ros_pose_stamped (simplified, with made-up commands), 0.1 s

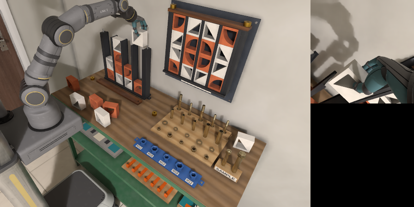R 646 -49 1199, 19 -6 -98, 98 -2 19, 24, tips 13 20 104, 18 58 105, 3 57 105. Base. Camera -175 -780 1599, 63 46 -63, 62 -78 4
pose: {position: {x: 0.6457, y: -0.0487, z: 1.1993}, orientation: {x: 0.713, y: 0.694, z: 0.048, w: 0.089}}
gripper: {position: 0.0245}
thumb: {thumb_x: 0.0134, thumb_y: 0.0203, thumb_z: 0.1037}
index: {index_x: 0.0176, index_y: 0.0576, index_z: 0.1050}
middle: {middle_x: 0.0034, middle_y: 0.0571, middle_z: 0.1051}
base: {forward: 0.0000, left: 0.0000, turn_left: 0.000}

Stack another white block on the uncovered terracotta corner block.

pose: {position: {x: 0.6452, y: -0.0489, z: 1.1868}, orientation: {x: 0.709, y: 0.698, z: 0.049, w: 0.091}}
gripper: {position: 0.0100}
thumb: {thumb_x: 0.0132, thumb_y: 0.0277, thumb_z: 0.1028}
index: {index_x: 0.0175, index_y: 0.0519, index_z: 0.1038}
middle: {middle_x: 0.0035, middle_y: 0.0527, middle_z: 0.1035}
base: {forward: 0.0000, left: 0.0001, turn_left: 0.000}
